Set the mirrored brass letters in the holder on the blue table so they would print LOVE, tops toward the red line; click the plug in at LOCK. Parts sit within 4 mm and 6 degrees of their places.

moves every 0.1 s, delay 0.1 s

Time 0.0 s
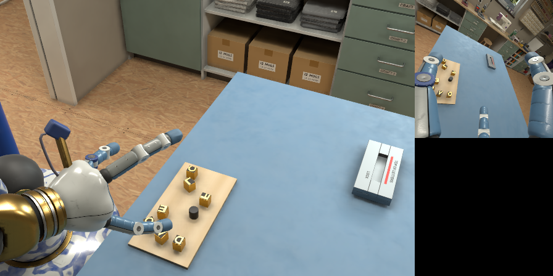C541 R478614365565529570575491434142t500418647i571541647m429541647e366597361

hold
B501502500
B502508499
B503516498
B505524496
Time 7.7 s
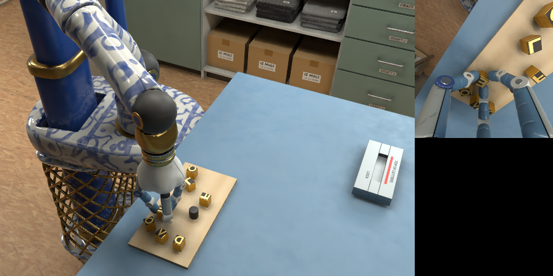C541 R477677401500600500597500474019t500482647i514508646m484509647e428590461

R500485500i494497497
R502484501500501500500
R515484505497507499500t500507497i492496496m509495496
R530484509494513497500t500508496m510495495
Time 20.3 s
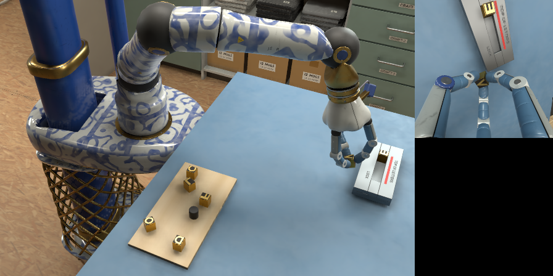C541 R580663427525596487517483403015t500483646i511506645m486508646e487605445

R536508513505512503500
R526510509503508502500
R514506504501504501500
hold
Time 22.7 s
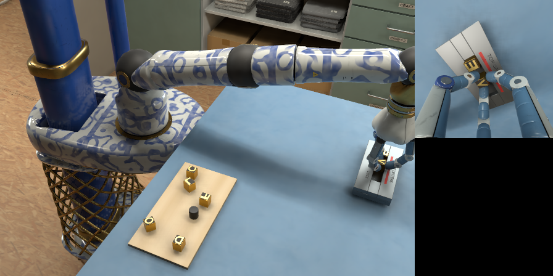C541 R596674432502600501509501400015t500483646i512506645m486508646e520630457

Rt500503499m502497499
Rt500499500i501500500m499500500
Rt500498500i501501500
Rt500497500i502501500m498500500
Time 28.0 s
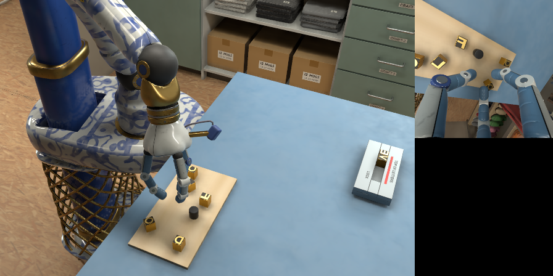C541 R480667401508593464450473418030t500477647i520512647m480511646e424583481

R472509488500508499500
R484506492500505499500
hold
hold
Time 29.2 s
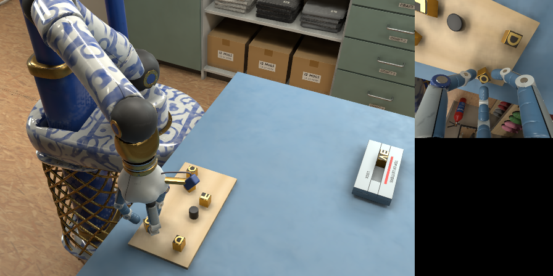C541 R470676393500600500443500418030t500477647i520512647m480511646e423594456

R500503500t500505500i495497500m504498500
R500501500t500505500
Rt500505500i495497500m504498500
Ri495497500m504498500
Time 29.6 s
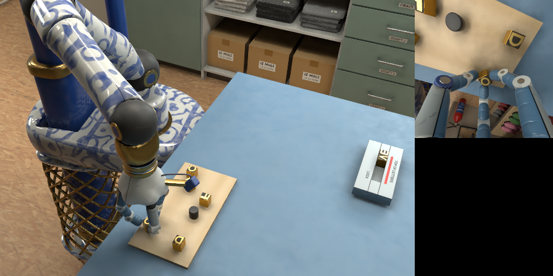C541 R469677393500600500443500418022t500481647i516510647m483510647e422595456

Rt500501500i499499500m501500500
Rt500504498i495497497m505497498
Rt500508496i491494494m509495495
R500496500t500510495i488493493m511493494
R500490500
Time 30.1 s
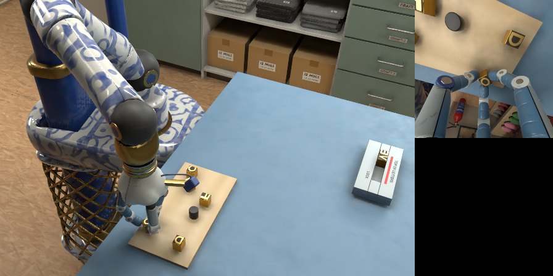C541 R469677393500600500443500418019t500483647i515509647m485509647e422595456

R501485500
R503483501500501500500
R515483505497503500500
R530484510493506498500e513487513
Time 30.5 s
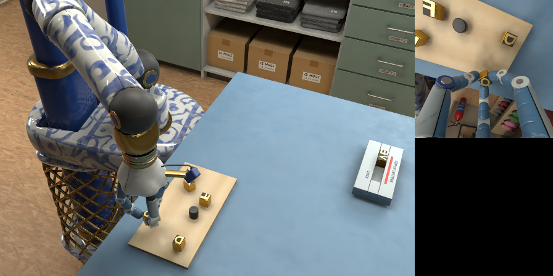C541 R471671393500600499442499419019t500483646i515509646m485509646e423593458

R545487514491509496500
R552490516491511494500
R558492518491512493500
R558494519492512491500
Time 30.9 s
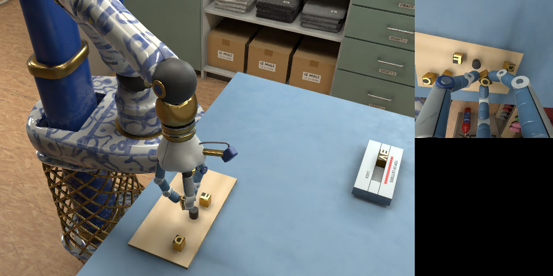C541 R491666399505599485430493429019t500483646i515509646m485509646e431586465

R557495518494511490500
R556496517496510489500
R557497517497510488500
R558498518499511488500
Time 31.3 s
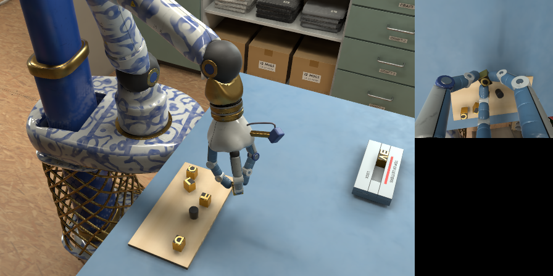C541 R516664407516596476419498442019t500483646i515509646m485509646e443582470

R558498517501511489500
R557499516502510490500
R558500516505510491500
R558500516507510493500
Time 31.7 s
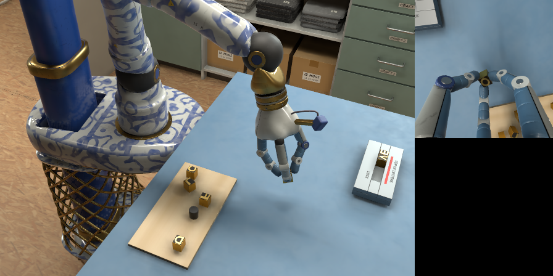C541 R542663415526593474411512456019t500483646i515509646m485509646e454582467

R558501516508510495500
R558502517509510497500
R559503516509510500500
R559505515509511501500
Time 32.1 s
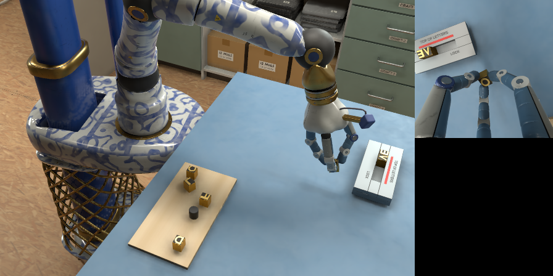C541 R567663423527595483406522473019t500483646i515509646m485509646e470590456

R555506515507510502500
R547506513506509504500
R536508509504507504500
R524509506503504502500
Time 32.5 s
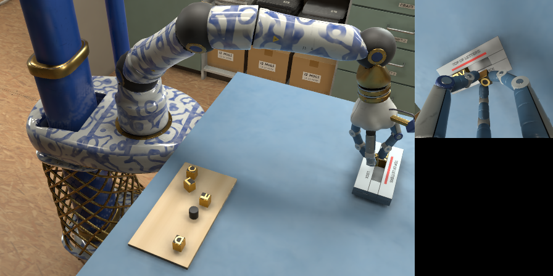C541 R589665429520597491403519489019t500483646i515509646m485509646e495604452

R512506503501502500500
hold
hold
hold
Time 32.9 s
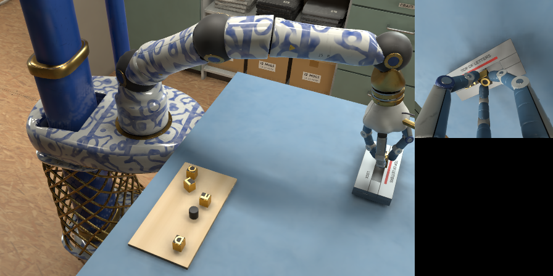C541 R594667430519598492402519492019t500483646i515509646m485509646e503610453

R499504500
R499509500501499500500
R499511499
R499509500t500508497i490493495m511493494
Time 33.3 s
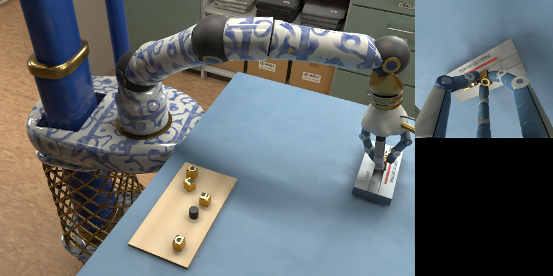C541 R594670430519598493402519492019t500483646i515509646m485509646e503611452

R500506500
R499504500501500500500
R498502501502500502500
R498500501502500504500
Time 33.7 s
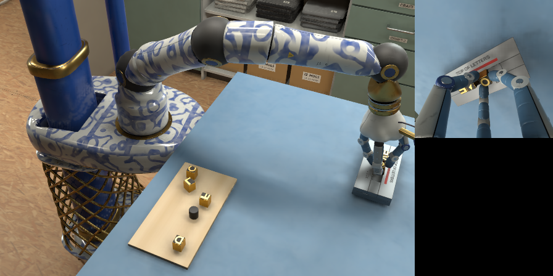C541 R593673430519598494402518492019t500483647i515508646m485509646e502611451

R500501500503500507500
R501501500504500509500e525527503
R503501500504500510500
R503502500504500509500
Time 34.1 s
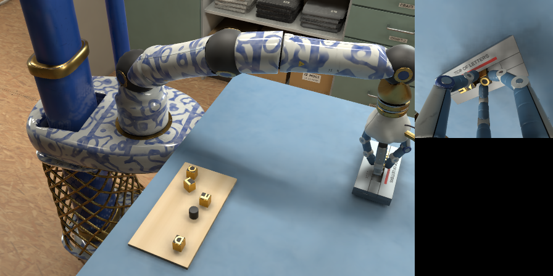C541 R593673430508600499401508492019t500482647i515508646m485508646e509618452

R503504502
R502504504
R503501507
R505501509500500501500
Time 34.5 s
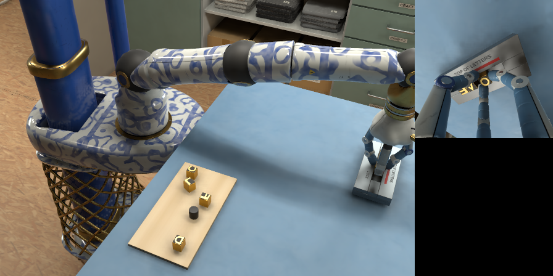C541 R595674431503600502400503493019t500482647i515508647m485508646e518627457

R503501507
Rt500509496i489495495m509493495
hold
hold
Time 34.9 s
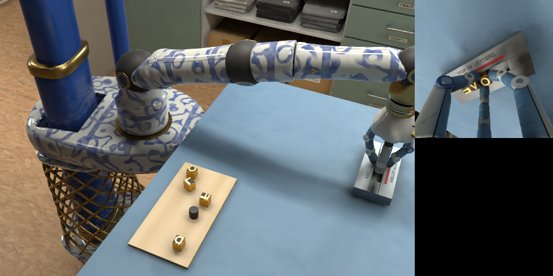C541 R595674432502600501400502493019t500483647i515508647m486510646e519628458

Rt500504498i494497497m505496497
R501500503t500499500i500499500m500499500
Ri501500500m499500500
Rt500498500i502501500m498500500
Rt500498500i502501500m498500500
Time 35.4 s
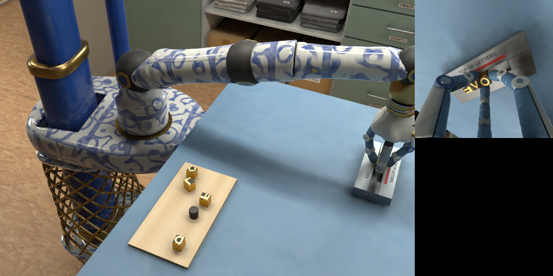C541 R595674433502600502400502493021t500481647i516509647m485511646e519628458

Rt500497500i503501500m497501500
Rt500496500i503502500m496501500
Rt500496500m497501500
hold
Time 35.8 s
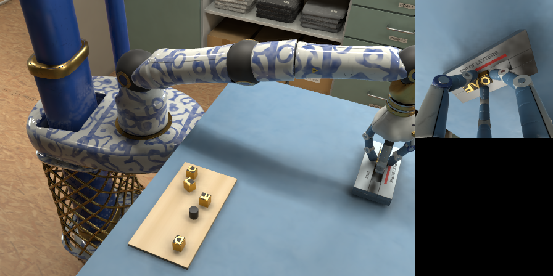C541 R595674433502600502400502493026t500479646i519510647m483511646e519628459

R500497500t500498500
R500493500500500499500
R500490500499500498500t500501500
R497489499499500498500
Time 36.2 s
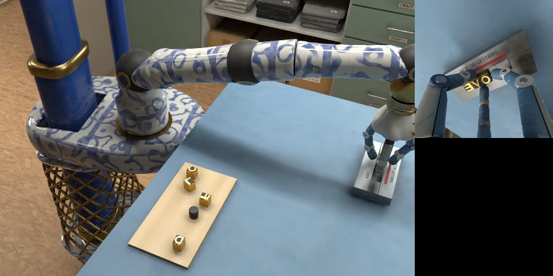C541 R596672433503600502400503493031t500476646i520511647m481512646e519627458

R488488499498500497500
R476487498497499495500
R465487496497499494500
R456490496495499492500
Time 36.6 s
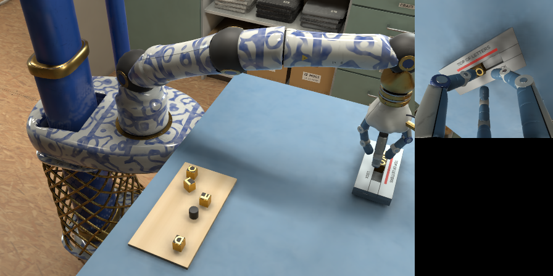C541 R590668433507600498401507492030t500477646i520511647m481512646e508616453

R447492496494499490500e424450495
R440493497493499490500e423454508
R436494496493499492500e429455530
R435495496493499494500e441459547
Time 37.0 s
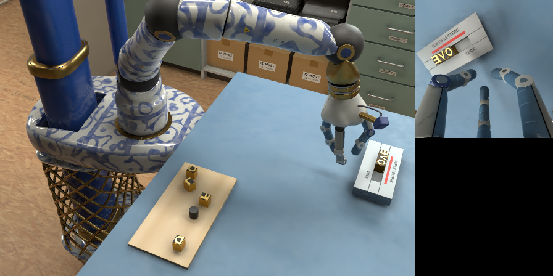C541 R569664431521597488403520489030t500477646i520511647m481512646e476595452

R437497496493499496500e452467553
R449499496495500499500e468480544
R461499497497500501500e479489531
R467498497498499502500e484492526
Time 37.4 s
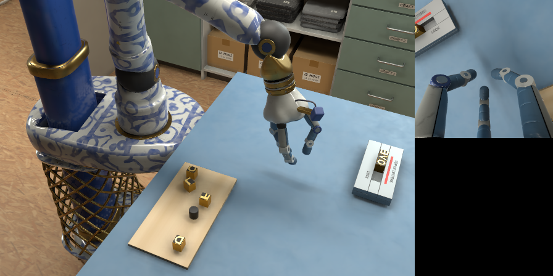C541 R543664429528593478404525486030t500477646i520511647m481512646e455580473

R467498497497500502500
R461500497497500503500
R454501496498500505500e463504502
R448501494498500506500e454508496
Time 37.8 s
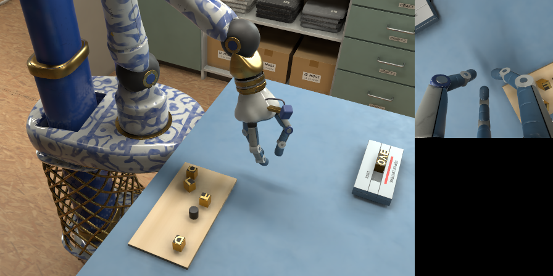C541 R528664427525593474404521484030t500477646i520511647m481512646e447577483

R443502494497500507500e452510499
R441504494497500507500e454512504
R446506493498500505500e460513506
R457508493499500504500e469512506
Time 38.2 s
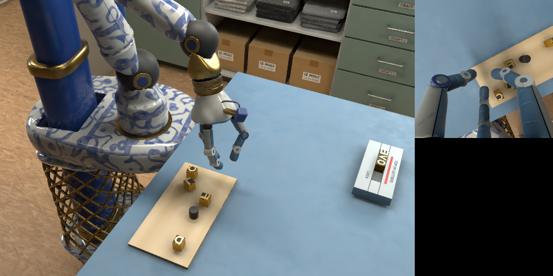C541 R503665425517594470402512483030t500477646i520511647m481512646e425582483

R468510494
R481508496
R493504498
R499501499
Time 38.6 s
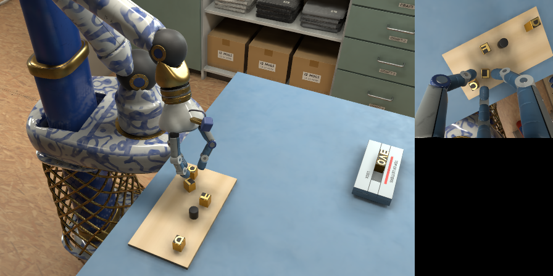C541 R489669422515594469402509482030t500477646i520511647m481512646e415586486

hold
hold
R500505496509500504500
R501510492518500508500e530493469
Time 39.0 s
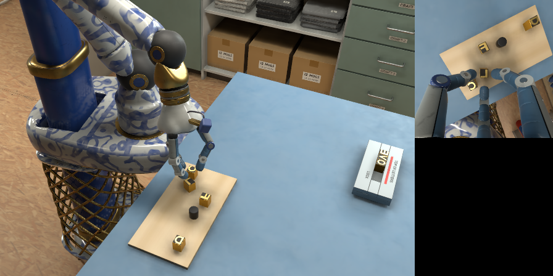C541 R488669422514594469402509483030t500477646i520511647m481512646e415586485

R503511489521500510500e535496461
R502510491519500509500e530503460
R502510495512500506500
R501510499
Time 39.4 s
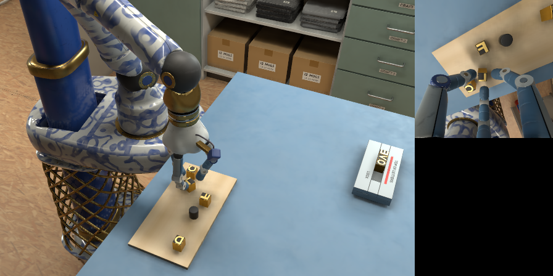C541 R489674418500600499401500484030t500477646i520511647m481512646e430586467

R500508501
R500506500t500502500i497499499m502498500
R500503499t500505500i495497499m503497500
R500502500m504497500
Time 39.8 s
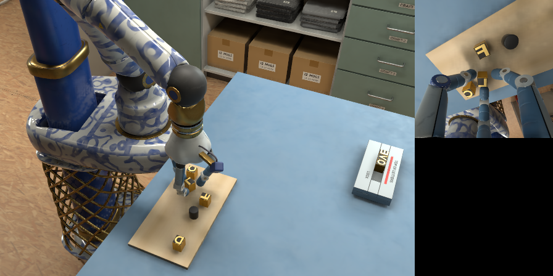C541 R489677419499600500401499484029t500477646i520511647m481512646e430586466

Rt500505500i496498500m504497500
Rt500499500i496498500m504497500
Rt500501500i499500500m501499500
Rt500504498i495497497m505497497
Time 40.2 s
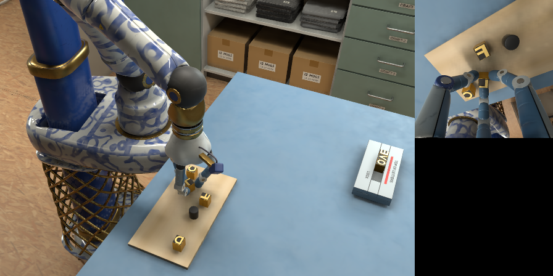C541 R489678419499600500401499484021t500481647i516509647m484509647e430586466

R500499500t500509496i492495495m508496495
R500495500t500510495i491494494m510495494
R500489500t500509496i492494495m508495496
R500485500
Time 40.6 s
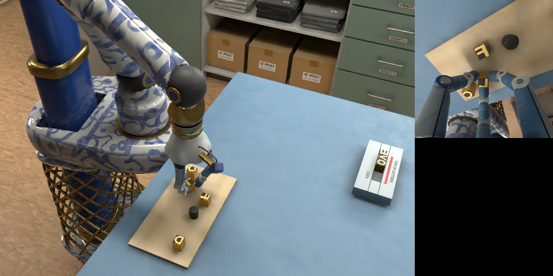C541 R489677419499600500401499484017t500482646i514509645m487508645e430586467

R502483500500500499500i492493496
R515483501497498498500
R530483502493496497500e509495505
R544486503490494495500
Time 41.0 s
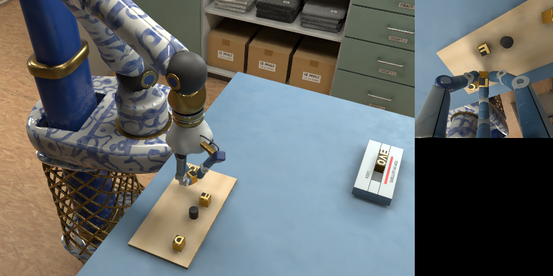C541 R492670419501600498401501483017t500483646i514509645m487508645e431584470

R554490504490492492500
R558493504490491492500e521497497
R559494503491492491500i492492495m506496497e522499493
R560496503492491491500e524501490
